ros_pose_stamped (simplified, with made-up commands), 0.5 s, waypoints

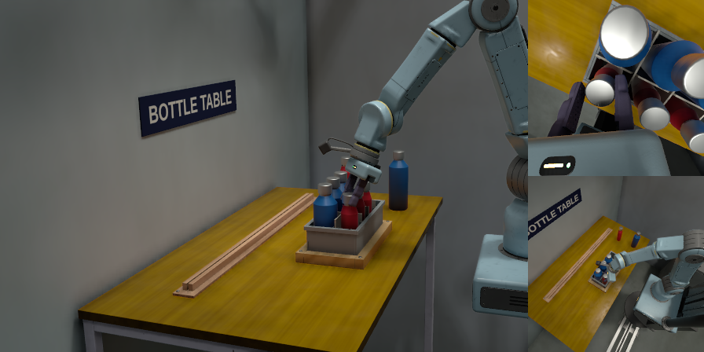R 469 169 147, 35 26 -90, 60 -80 0, 39. Base. Camera 89 1539 515, 38 -90 -22, -92 -38 -4
pose: {position: {x: 0.4686, y: 0.1689, z: 0.1472}, orientation: {x: -0.925, y: -0.308, z: -0.213, w: 0.069}}
gripper: {position: 0.0393}
base: {forward: 0.0000, left: 0.0000, turn_left: 0.000}

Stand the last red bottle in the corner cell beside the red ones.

pose: {position: {x: 0.4809, y: 0.1278, z: 0.2056}, orientation: {x: -0.932, y: -0.283, z: -0.217, w: 0.066}}
gripper: {position: 0.0473}
base: {forward: 0.0000, left: 0.0002, turn_left: 0.000}
